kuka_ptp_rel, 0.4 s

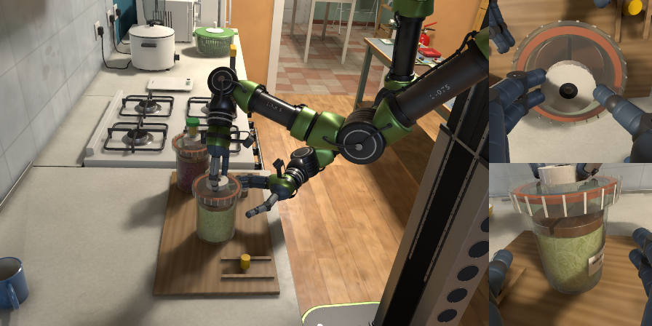R joints -18 -15 87 105 -35 -17, 521 -30 117, 97 21 -16, 21 -98 0, 123, tips 0 -70 145, 12 70 146, -12 69 146. L joints -32 32 71 -41 -111 -86, 590 -12 192, 0 0 -100, 26 97 0, 46, tips 0 31 145, 12 -32 147, -12 -32 146. Torso joints 798. Base. Camera 669 843 774, -14 -84 -53, -99 13 6

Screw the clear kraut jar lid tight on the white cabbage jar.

R: GRIP(122.9)
L: PTP_REL {A1 -0.26, A2 -0.26, A3 1.55, A4 -0.41, A5 2.70, A6 -5.63}
L: GRIP(31.9)
